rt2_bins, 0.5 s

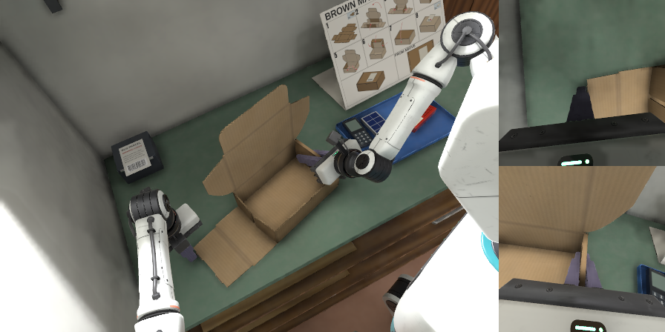R 548 -96 29, 80 -1 -59, -2 -100 0, 9. L 556 316 30, 0 -1 -100, -3 -100 1, 0. Base. Camera 146 326 833, 50 -30 -81, -67 -72 -15

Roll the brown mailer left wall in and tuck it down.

0 128 128 128 128 128 128 240 132 130 118 129 128 128 255 128 128 128
